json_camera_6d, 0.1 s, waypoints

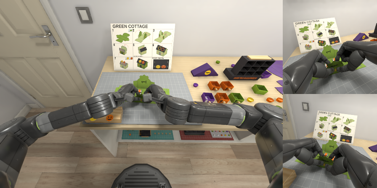R 17 16 537, -51 32 80, 14 -89 44, 4, tips 15 33 124, 16 59 126, 7 44 75, -10 40 66, -21 39 60. L -14 18 542, 55 39 74, -4 90 -44, 0, tips 16 -41 124, 16 -55 126, 6 -45 63, -9 -43 56, -22 -41 51. Base. Head 0 45. Camera 493, 0 -65 -76
{"right": {"position": [0.017, 0.016, 0.537], "rotation": [-0.851, -0.333, -0.406, 0.138, -0.888, 0.438], "gripper": 0.004, "thumb": [0.015, 0.033, 0.124], "index": [0.016, 0.059, 0.126], "middle": [0.007, 0.044, 0.075], "ring": [-0.010, 0.040, 0.066], "little": [-0.021, 0.039, 0.060]}, "left": {"position": [-0.014, 0.018, 0.542], "rotation": [0.836, -0.208, -0.508, -0.043, 0.898, -0.438], "gripper": 0.000, "thumb": [0.016, -0.041, 0.124], "index": [0.016, -0.055, 0.126], "middle": [0.006, -0.045, 0.063], "ring": [-0.009, -0.043, 0.056], "little": [-0.022, -0.041, 0.051]}, "base": [0.000, 0.000, 0.000], "head": [-0.001, 0.787]}

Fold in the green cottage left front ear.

{"right": {"position": [0.017, 0.015, 0.539], "rotation": [-0.851, -0.333, -0.406, 0.138, -0.888, 0.438], "gripper": 0.000, "thumb": [0.015, 0.038, 0.124], "index": [0.017, 0.052, 0.126], "middle": [0.006, 0.043, 0.073], "ring": [-0.010, 0.040, 0.067], "little": [-0.021, 0.039, 0.060]}, "left": {"position": [-0.013, 0.018, 0.544], "rotation": [0.839, -0.201, -0.506, -0.050, 0.897, -0.439], "gripper": 0.000, "thumb": [0.016, -0.036, 0.124], "index": [0.016, -0.059, 0.126], "middle": [0.006, -0.045, 0.063], "ring": [-0.010, -0.043, 0.056], "little": [-0.021, -0.041, 0.051]}, "base": [0.000, 0.001, 0.000], "head": [0.015, 0.781]}
